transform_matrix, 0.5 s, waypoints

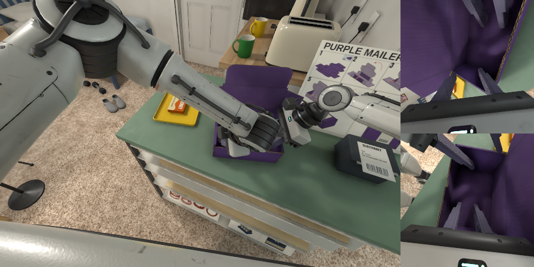R 487 -150 19, 0 48 -88, 100 1 1, 35. L 505 -13 66, 62 24 -74, -71 -22 -67, 67. Base. Head 8 52. Camera 142 10 498, 61 8 -79, 13 -99 0
right matrix: -0.016 1.000 -0.001 0.487 0.876 0.015 0.482 -0.150 0.482 0.006 -0.876 0.019; gripper: 0.035
left matrix: 0.325 -0.712 0.622 0.505 -0.945 -0.220 0.242 -0.013 -0.035 -0.666 -0.745 0.066; gripper: 0.067
base: 0.000 0.000 0.000
head: 0.131 0.908

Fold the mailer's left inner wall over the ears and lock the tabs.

right matrix: -0.014 1.000 -0.010 0.485 0.898 0.017 0.439 -0.162 0.439 -0.003 -0.898 -0.001
left matrix: 0.336 -0.714 0.614 0.509 -0.938 -0.197 0.285 0.002 -0.083 -0.672 -0.736 0.061; gripper: 0.066
